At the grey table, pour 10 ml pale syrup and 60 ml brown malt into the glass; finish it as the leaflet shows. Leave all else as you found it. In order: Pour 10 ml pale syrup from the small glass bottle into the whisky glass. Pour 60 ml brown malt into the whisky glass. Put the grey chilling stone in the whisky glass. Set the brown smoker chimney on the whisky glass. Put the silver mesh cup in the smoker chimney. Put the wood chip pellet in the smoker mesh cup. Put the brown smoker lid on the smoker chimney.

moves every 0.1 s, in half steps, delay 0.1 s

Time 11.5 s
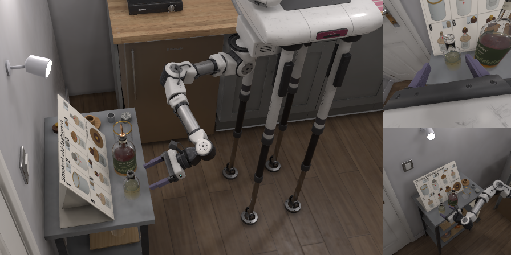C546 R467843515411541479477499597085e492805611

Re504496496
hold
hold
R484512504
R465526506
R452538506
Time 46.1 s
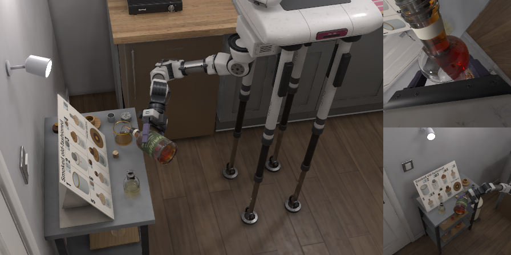C546 R471838548491542410549581532087e481855681

hold
hold
hold
hold
hold
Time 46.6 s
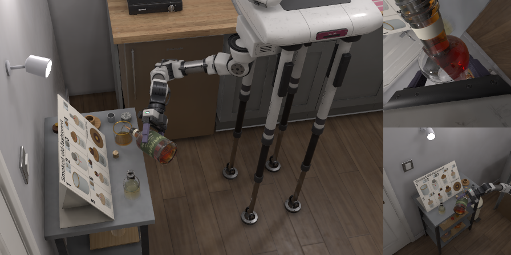C546 R471838548491542410549581532087e481855681

hold
hold
hold
hold
hold
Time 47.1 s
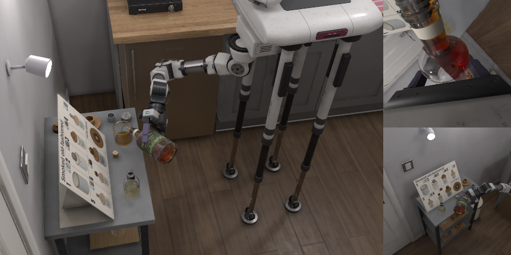C546 R471838548491542410549581532087e481855681

hold
hold
hold
hold
hold
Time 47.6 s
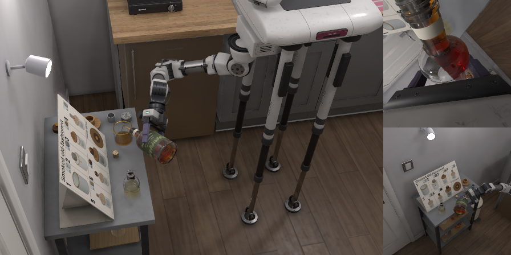C546 R471838548491542410549581532087e481855681

hold
hold
hold
hold
hold
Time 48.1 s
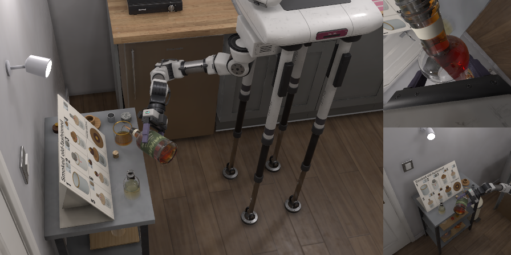C546 R471838548491542410549581532087e481855681

hold
hold
hold
hold
hold
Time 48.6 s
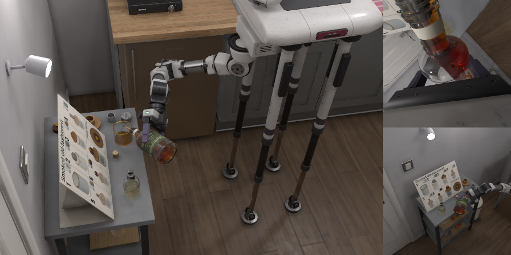C546 R471838548491542410549581532087e481855681

hold
hold
R503508501505500506500
R504522500512500514500
R504534500520500521500
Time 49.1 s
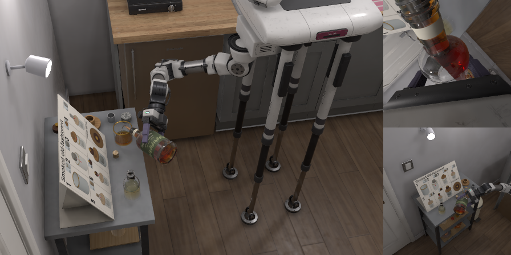C546 R472840548489545412545581536087e481853680

R503540501522500527500
R499542503523500529500
R496542506523500529500e489462492
R491538509525500528500
R489530510525500528500
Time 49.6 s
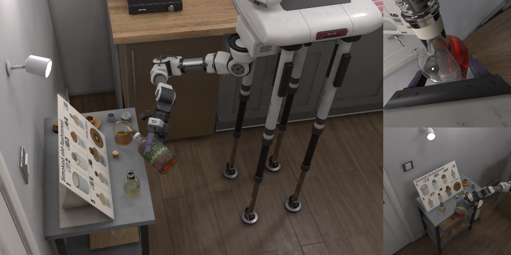C546 R471851548477559423527580553087e477844678

R487506506524500526500
R486482503525500528500
R482464500523500529500
R479462499523500529500
R479462497523500529500
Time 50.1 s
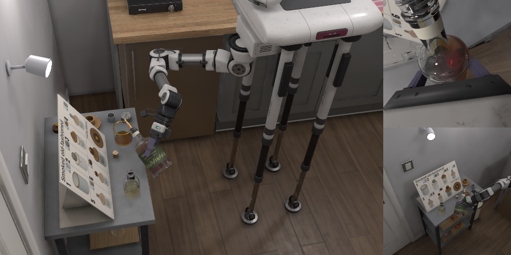C546 R467851549460568438507570571087e474828671

R478462496525500528500
R474464493525500528500
R470468493525500528500
R468474494523500529500
R465480493523500529500
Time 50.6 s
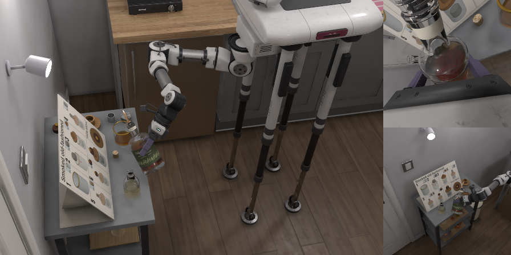C546 R460843547443569455492550586087e474812660

R463488494523500529500
R462494495525500528500
R462500497525500528500
R462504497526500529500
R465510497526500529500
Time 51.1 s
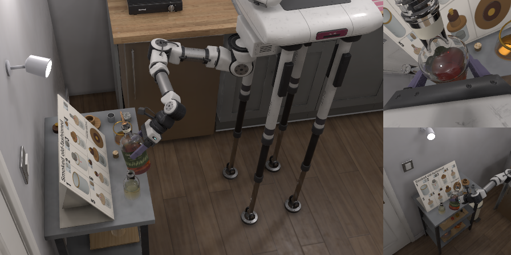C546 R450843546426561470482526595087e476805651

R470512497525500528500
R476516501522500525500e509486469
R481518503518500522500
R490516503511500512500
R498514501504500504500
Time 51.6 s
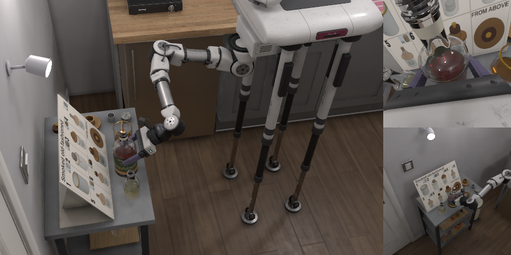C546 R442848545414548481479502598087e478803643

hold
hold
hold
R503496501501500502500
R500500500501500502523
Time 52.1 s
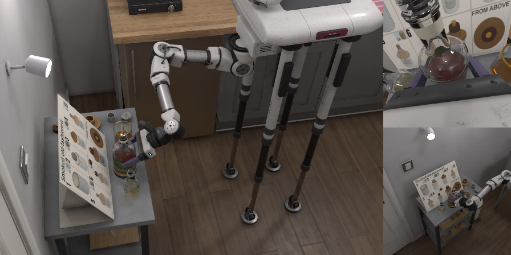C546 R442849545414548481479501598087e478803643

hold
hold
hold
hold
hold
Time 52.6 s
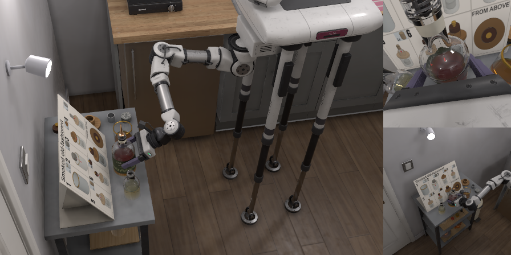C546 R442849545414547481479500598108e478803643

hold
hold
hold
hold
hold
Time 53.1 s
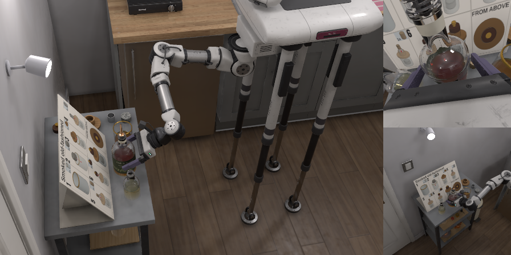C546 R442849545414547481479500598110e478803643

R500502500
hold
hold
hold
R508490503
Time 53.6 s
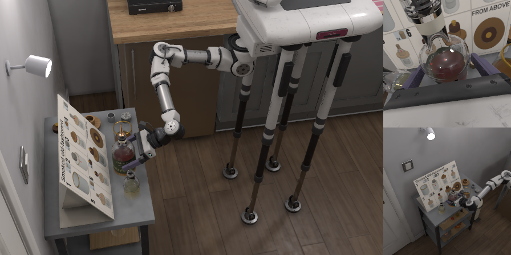C546 R442849545414547481479500598110e478803643

R521480505
R537464511503498496500
R547456514506494490500
R553448525511490481500
R551448539513488473500
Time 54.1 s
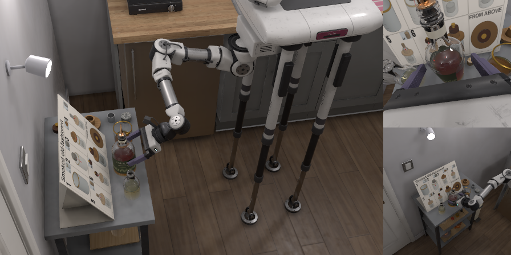C546 R452841548418553480475498597110e479797647

R540456561516486470500
R526468579516486470500
R509482589516486470500
R497496596517486467500
R486508597517484467500
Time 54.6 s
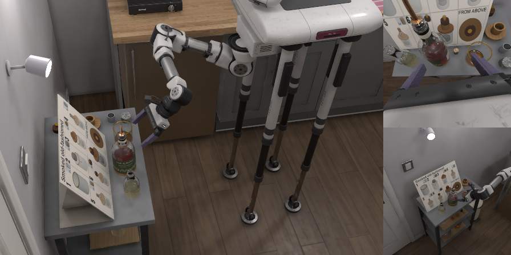C546 R458833565435573479463494593110e479793668

R482516597517484467500
R478522594517484467500
R474526591517486467500
R469530590518486469500
R465532587518486469500
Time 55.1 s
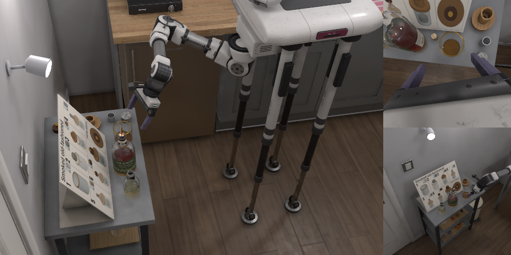C546 R453838589462591484449493586110e481800689

R464534583517486467500
R463536582515486468500
R459540579516484470500
R460542572517486471500
R466538553513488478500
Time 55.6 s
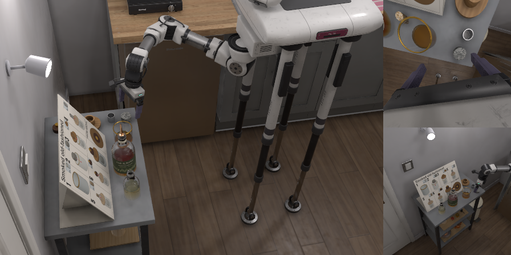C546 R443848610490599495436498577110e482807695

R478530531508492485500
R489518514
hold
hold
R500498500502500499500
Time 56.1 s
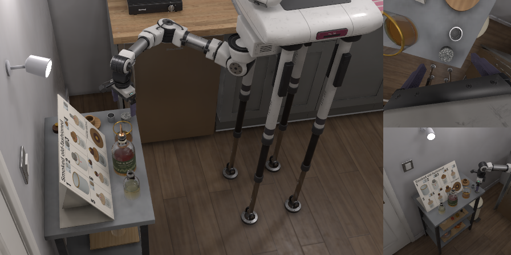C546 R439853616500600499433500574110e481809695

hold
R500500500
R501504502500500500460
R500518500
R502536499
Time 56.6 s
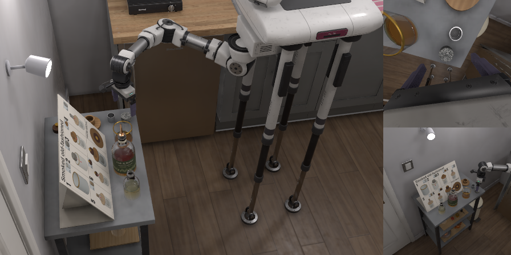C546 R439853616500600500433500574110e481809695

R502552499
R502554499
R502544499
R502528499
hold
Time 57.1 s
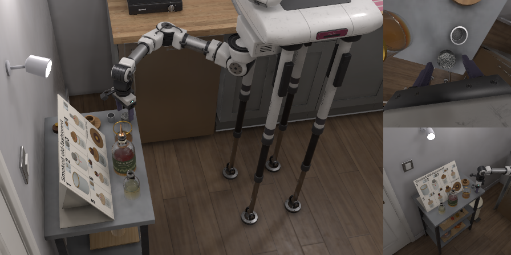C546 R439865616500600500433500574070e480814696

hold
R500500500
hold
R500500500500500500460
R500500500500500500460
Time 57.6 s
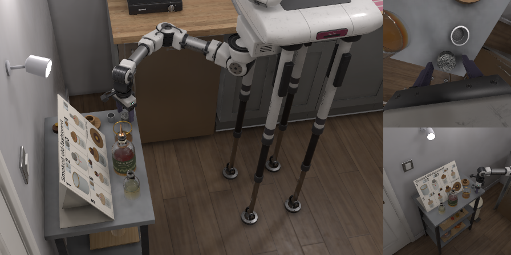C546 R439866616500600500433500574070e481815696

R500500500500500500460
hold
hold
R500500500500500500460
R500500500500500500490
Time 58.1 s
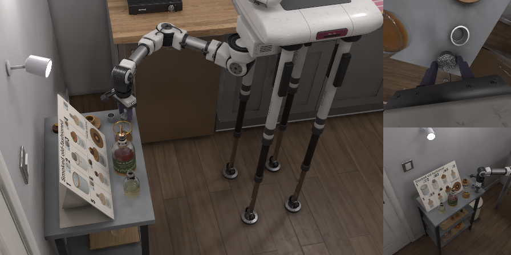C546 R439866616500600500433500574045e481815696

R500500500500500500490
R500500500500500500490
hold
hold
hold
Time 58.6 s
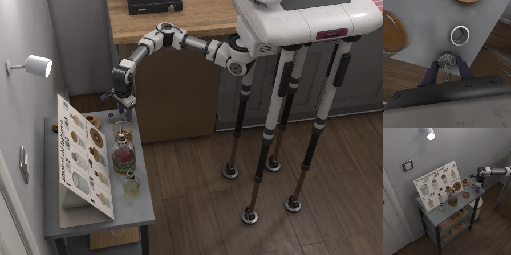C546 R439866616500600500433500574045e481815696

hold
hold
R498486496
R498468492e497490490
R498440479e495474478
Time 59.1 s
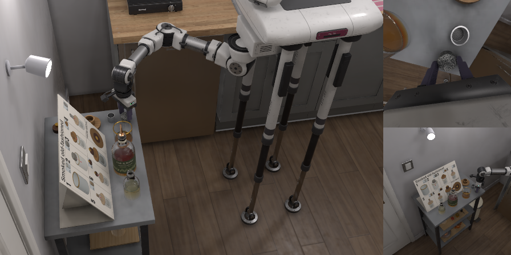C546 R439863616500600500433500574045e480814695

R497418468e493460463
R499406453e491454451
R502408445
R505426430
R504446415
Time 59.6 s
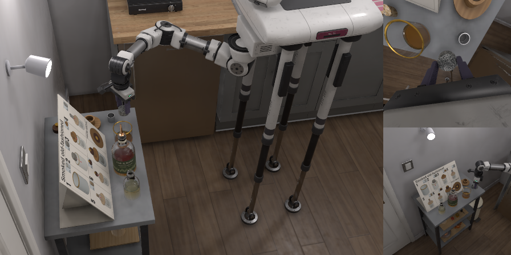C546 R439843605500600500433500574045e478803682

R503472404
R501492408
R498508434
R497514463
R498512487
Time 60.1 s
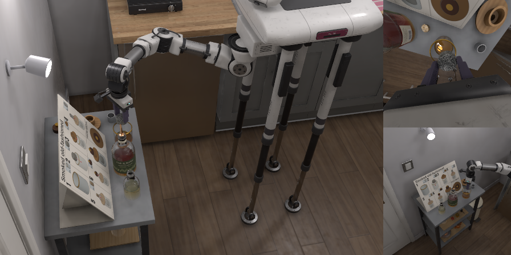C546 R440839585501600500433500574045e476801664

hold
hold
hold
R504516498
R505532497
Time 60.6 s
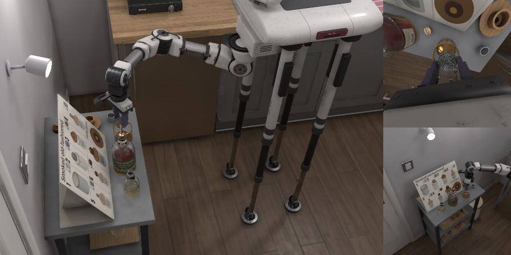C546 R439841584500600500433500574045e476802664

R504544498
R502544499
R500540500
R500534500
R500526500
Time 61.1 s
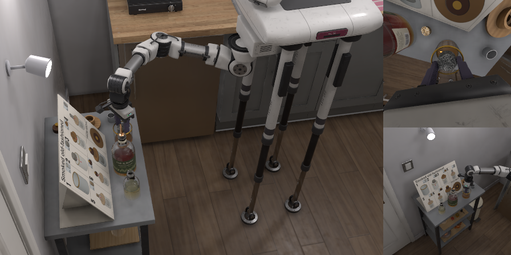C546 R440851584500600500433500574045e475807665

R500520500
R500512500
hold
hold
hold
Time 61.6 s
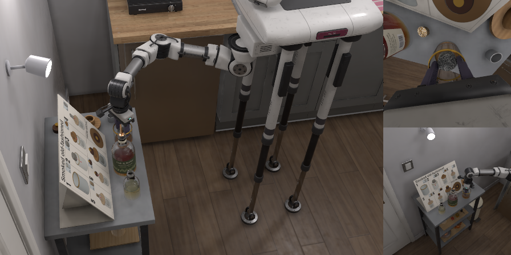C546 R440855583500600500433500574045e475809666

R500500500500500500510
R500500500500500500503
hold
hold
hold
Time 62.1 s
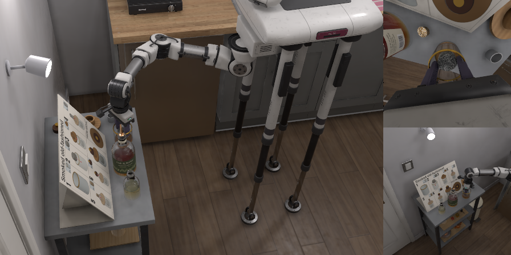C546 R440855583500600500433500574047e475809666

hold
hold
R500498500500500500495
hold
R500500500
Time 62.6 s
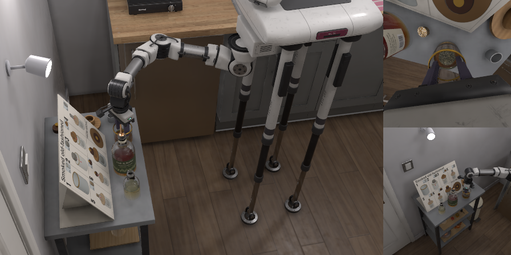C546 R440855583500600500433500574042e475808666

hold
R500492500
R500472500
R500458500
R500452500
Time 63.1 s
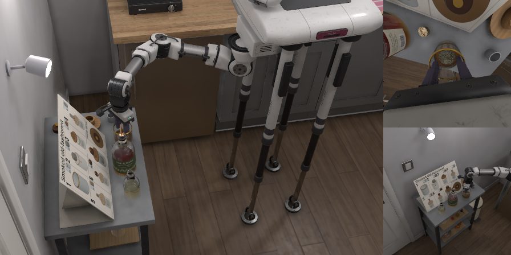C546 R440852584500600500433500574042e475806665

R500464500
R500482500
hold
hold
R482494513497496504528
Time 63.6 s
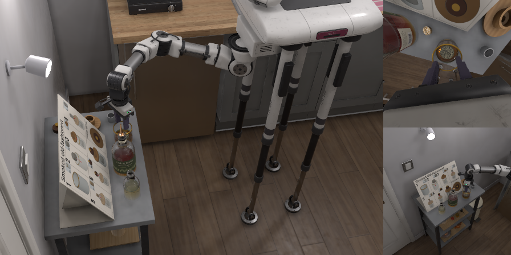C546 R440846583500600500433500574042e476804664

R463490528496492504500
R436488546490486507500
R420492554488480511500
R407504560486478512500
R406516558486478512500
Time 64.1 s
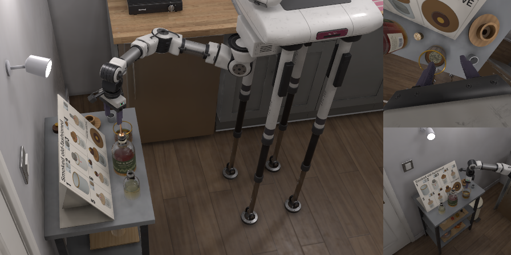C546 R426844593495600492425501566070e476805673

R405524557488480511500
R411524554489482510500
R430522544493490508500
R454520530497496504500
R478510513
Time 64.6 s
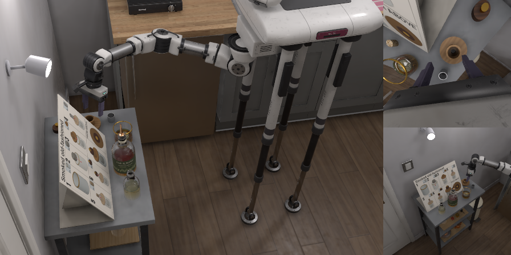C546 R405849606489598482416500554070e476811677

R493504504
hold
hold
R499520498
R496538496
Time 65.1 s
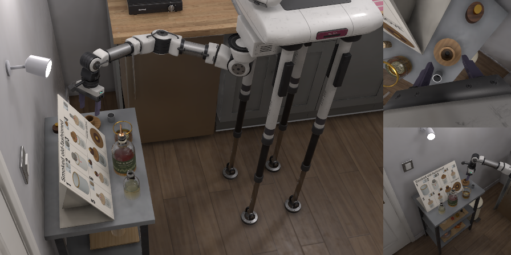C546 R404850607489598483416500554070e476811677

R494554492
R493552490
R496544493
R497528495
R499514498
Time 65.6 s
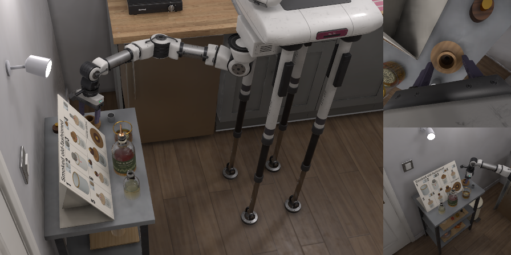C546 R402863606489598483416500554070e475817676

hold
hold
hold
R500500500500500500471
hold
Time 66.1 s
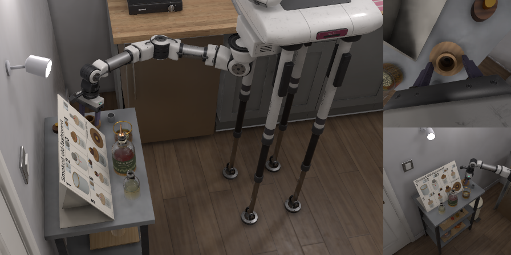C546 R402863606489598483416500554070e475817676

hold
hold
hold
hold
hold
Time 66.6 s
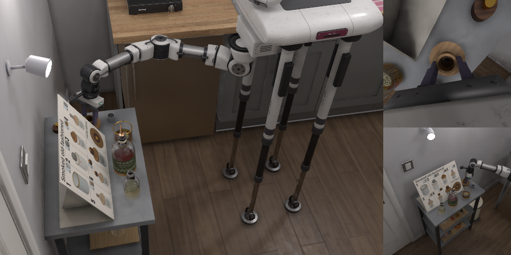C546 R402863606489598483416500554044e475817676

hold
hold
hold
R503486501
R508470503
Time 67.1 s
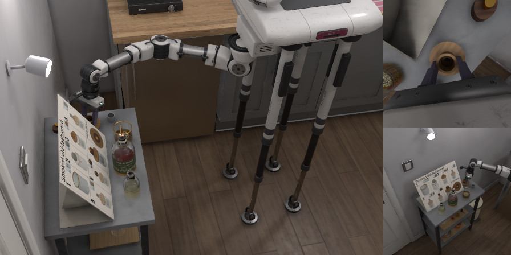C546 R402863606489598483416500554044e475817676

R522444509500494500500
R539426514500486500500e509474531
R552414514500478500500
R563418509500472500500
R574428496500468500500
